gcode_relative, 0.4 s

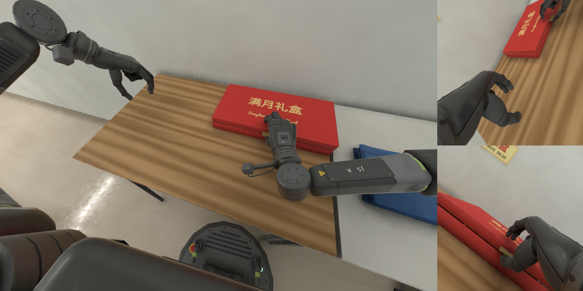R 503 -54 61, 70 12 -70, 69 12 71, 43, tips 15 18 124, 24 76 126, 7 76 125, -10 40 66, -21 39 60. L 484 384 164, 0 0 -100, -71 71 0, 52, tips 15 -13 124, 23 -81 126, 6 -80 125, -10 -40 66, -21 -39 60. Base. Camera 146 21 457, 53 16 -83, 24 -97 -4

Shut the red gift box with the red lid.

T1 G91 G1 X0.0 Y-0.1 Z-4.7 A0.0 B0.0 C0.0 S42.6
T1 M100 (thumb) 0.0 -0.6 1.1
